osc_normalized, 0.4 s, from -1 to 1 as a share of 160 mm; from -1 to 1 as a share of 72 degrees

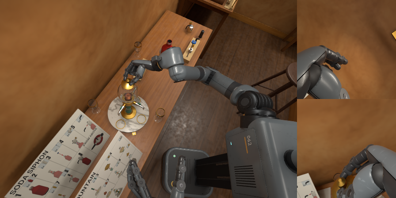R 600 -297 405, 46 61 -65, 67 -72 -19, 8, tips 16 29 124, 25 62 125, 6 45 64, -14 43 56. L 477 54 617, 20 -98 7, -98 -20 -2, 96, tips 17 13 122, 29 -106 123, 6 -107 125, -18 -107 121. Base. Camera 537 84 1012, -5 -44 -90, -99 -10 10

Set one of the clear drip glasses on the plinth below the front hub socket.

[-0.060, -0.076, 0.087, 0.000, 0.000, 0.000, 0.55, -0.001, -0.056, 0.000, 0.007, 0.061, 0.000, 0.000, -0.003, 0.051, 0.000, -0.020, 0.058, 0.000, 0.000, 0.000, 0.000, 0.000, 0.000, -1.00, 0.000, 0.000, 0.000, 0.000, 0.000, 0.000, 0.000, 0.000, 0.000, 0.000, 0.000, 0.000, 0.000, 0.000, 0.000]
